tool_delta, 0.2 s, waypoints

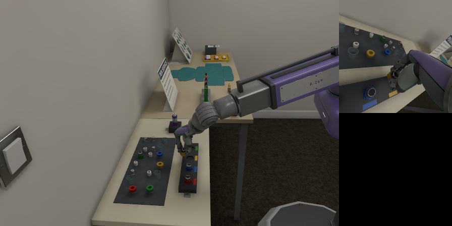R 19 611 851, -1 100 0, -66 0 76, 19, tips 15 28 122, 24 61 123, 6 63 123, -8 28 65, -17 31 56. Base. Camera 671, -3 46 89, 100 6 0

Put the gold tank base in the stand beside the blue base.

R479487509500499502485t502516495i498491498m500492497r500500498l500500501 B500500500
